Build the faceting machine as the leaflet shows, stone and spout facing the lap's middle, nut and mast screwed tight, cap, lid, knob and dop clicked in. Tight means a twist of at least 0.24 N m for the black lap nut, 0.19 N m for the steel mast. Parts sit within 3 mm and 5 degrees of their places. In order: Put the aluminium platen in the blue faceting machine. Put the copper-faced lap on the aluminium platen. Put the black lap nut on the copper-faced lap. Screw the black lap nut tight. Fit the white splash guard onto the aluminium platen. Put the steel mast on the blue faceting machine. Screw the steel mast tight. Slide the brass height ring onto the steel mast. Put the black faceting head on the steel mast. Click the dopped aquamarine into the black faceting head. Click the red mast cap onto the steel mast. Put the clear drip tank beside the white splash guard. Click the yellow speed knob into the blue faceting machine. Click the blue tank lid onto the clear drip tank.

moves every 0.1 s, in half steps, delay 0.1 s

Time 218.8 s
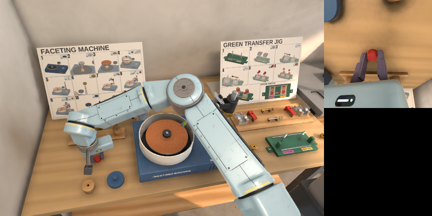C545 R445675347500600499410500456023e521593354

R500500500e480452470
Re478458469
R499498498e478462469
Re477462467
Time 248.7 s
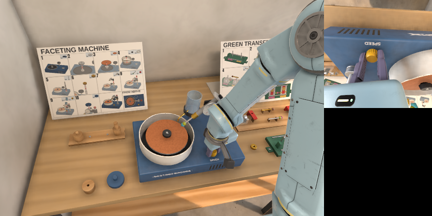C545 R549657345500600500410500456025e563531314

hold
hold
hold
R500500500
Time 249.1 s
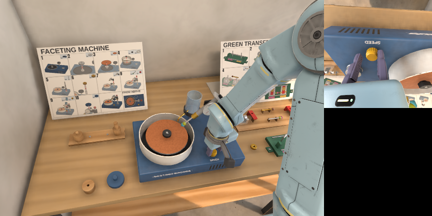C545 R549656345500600500410500456037e563531313

R498494501
R497482499
R491468496
R475454493
R457446490
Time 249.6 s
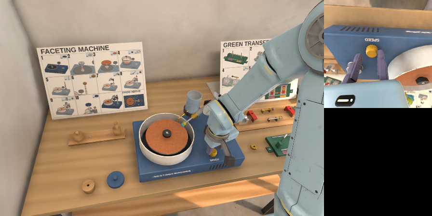C545 R548651344500600500410500456037e564528307

R432446486
R409452481
R393460478e477496479
R388470476500500500487
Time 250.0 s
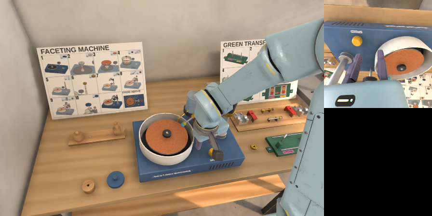C545 R532640341500600501410500456037e559525298

R383482477
R381492476
R381502476
R383514477499502503500
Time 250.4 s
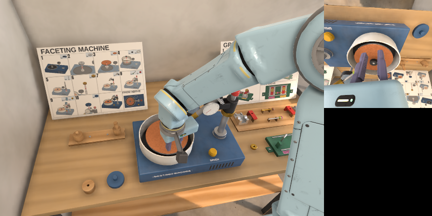C545 R506636336500600501410501456024e549527301

R393532478
R401550480
R410570482e418550546
R418584485
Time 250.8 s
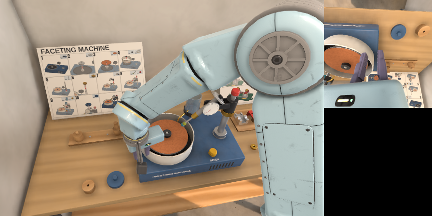C545 R484644331500600500410500457024e532536309

R426582487
R438570487
R458548491
R475530496
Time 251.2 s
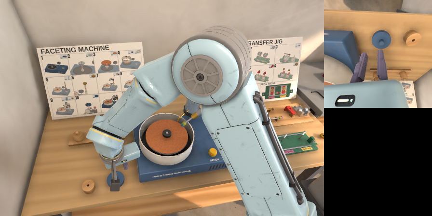C545 R468661328500600500410500457024e517547314

R488514500
R496508500
hold
hold
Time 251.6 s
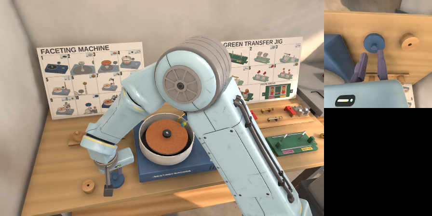C545 R466664328500600501410500457024e515548314

R500500500
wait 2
R500506500
R498514501
R499522503
R502528503499500498500
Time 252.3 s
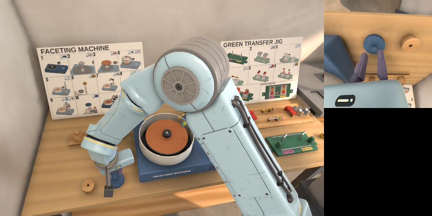C545 R466666328499600501410500457024e513550315

R504530502
R502524503
R504514502
R503506501500500500483
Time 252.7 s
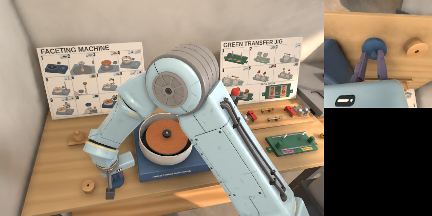C545 R466671329500600500410500457024e511553316

hold
R500502500
hold
hold
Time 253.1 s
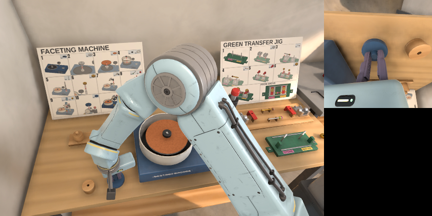C545 R467672329500600500410500457014e511553317

hold
R500500500
R500494500
R501484502
R506464506
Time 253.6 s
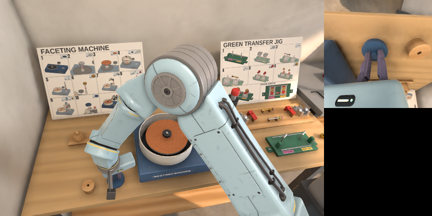C545 R467671329500600500410500457014e512552316

R514444513
R528422521500498500500
R537408529
R546396536500498500500e582446486
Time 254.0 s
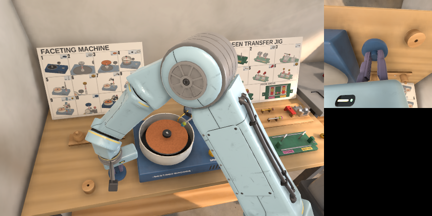C545 R471657332500600500410500456014e523543314

R549392539e584450482
R550392540500498500500
R551396542500496500500
R560410549
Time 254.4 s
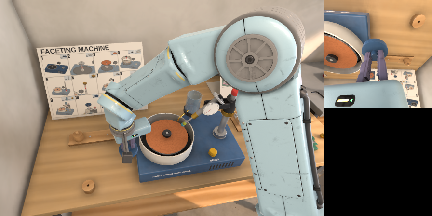C545 R482634341500600501411500455014e540532308

R568428556499498498500
R581450566500496500500
R590468573500496500500
R597478578500496500500
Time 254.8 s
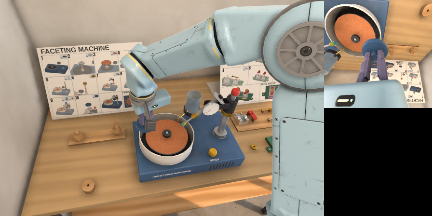C545 R497620354500600501412500452014e551529305

R596480579500496500500
R596482581500496500500e540504521
R596484576500496500500e538506527
R589488571502496499500e533508525
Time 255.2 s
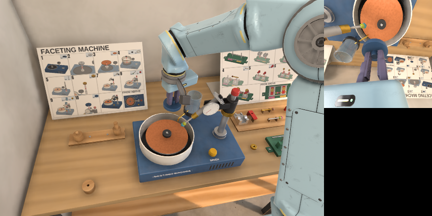C545 R518615371499600500414500450014e559529309

R578494564502496499500
R555506545
R536512528
R515512514
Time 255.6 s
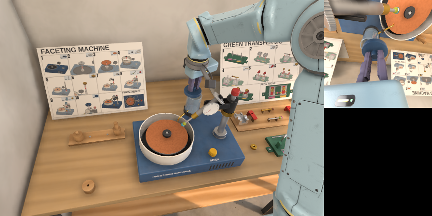C545 R533615383500600500415500448014e563531314

R505510504
R500506500
hold
hold
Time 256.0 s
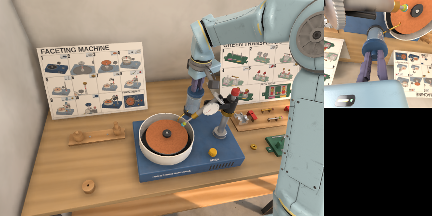C545 R535617384500600501415500448014e564532315

hold
hold
R502506499507500505500
R502510499517500509500
R503508498520500511500
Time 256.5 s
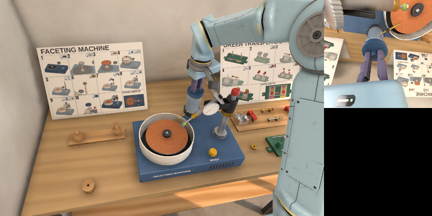C545 R535618384497600504415500448014e564530313

R502506496518500511500
R502508496511500507500
R502508499
R498506504
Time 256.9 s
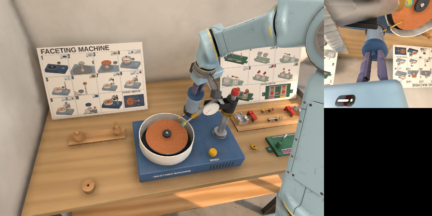C545 R535619383491598515415500448014e566529310

R498502504
R498500504
R498502505496500498500
R498502504489500493500
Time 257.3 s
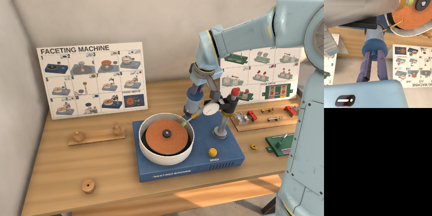C545 R535620384491599515415500448014e565530311

R498502504483500491500
R499504503482500489500
R498506501485500490500
R499504498492500493500
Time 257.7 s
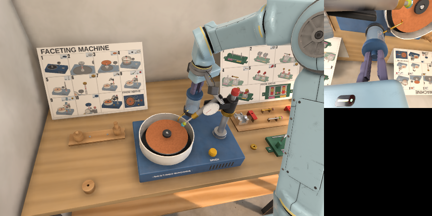C545 R534621385498600503415500448014e563532317

R501504497
R502506499
R502510499
R500512500
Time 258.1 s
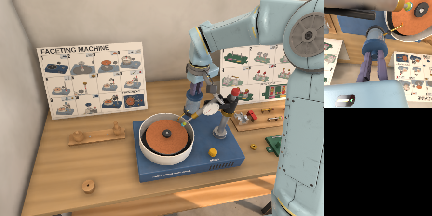C545 R534622384500600501415501448014e563533317

R500516500
R500520500498500501500
R500522500
hold
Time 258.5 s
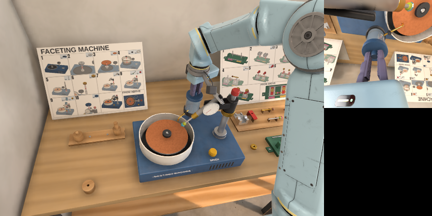C545 R534622384500600501415501448014e563533318

hold
R500508500
R500498500
R501494497
R501492497
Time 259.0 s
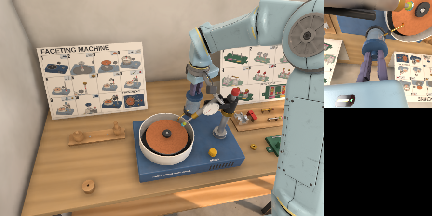C545 R534622384500600500415500448014e563533317

R500494500
hold
hold
hold
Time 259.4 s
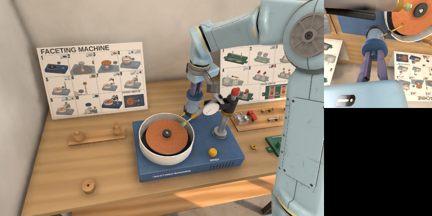C545 R534621384500600500415500448014e563533317

R500502500500498500500
R500506500
R500506500500498500500
R500504500500500500510
R500502500
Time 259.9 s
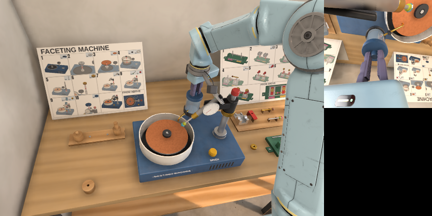C545 R534622384500600500415500447014e563533318

R500502500
hold
R500500500
R500498500
R499492498
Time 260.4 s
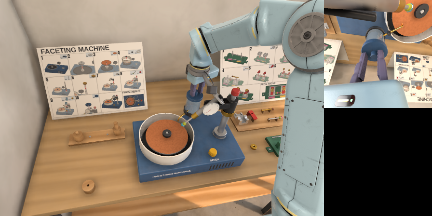C545 R534622384500600500415500447024e563533318

R499478498
R504464500
R524446502
R543434508
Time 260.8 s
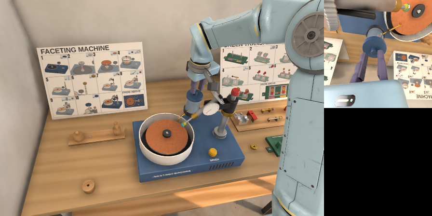C545 R535616384500600500415500447024e564531314

R559432510
R567438513e529492481
R554456511
R536472507
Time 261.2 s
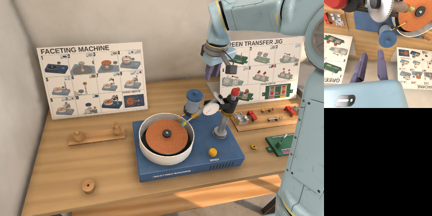C545 R548602386500600500415500447024e568529310

R515488503
R504496500
hold
hold
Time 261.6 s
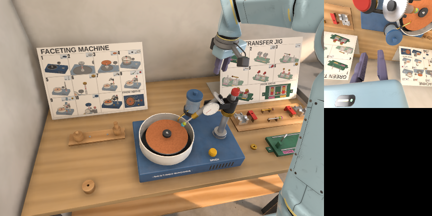C545 R551600387500600500415500447024e569529310

hold
hold
hold
hold
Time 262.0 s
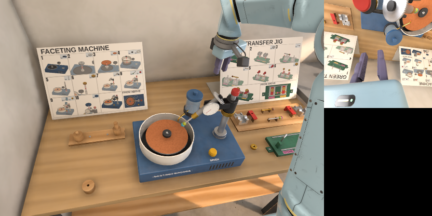C545 R551600387500600500415500447024e569529310

hold
hold
hold
hold
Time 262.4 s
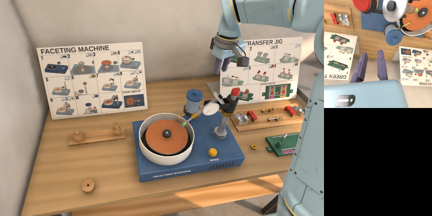C545 R551600387500600500415500447024e569529310

done
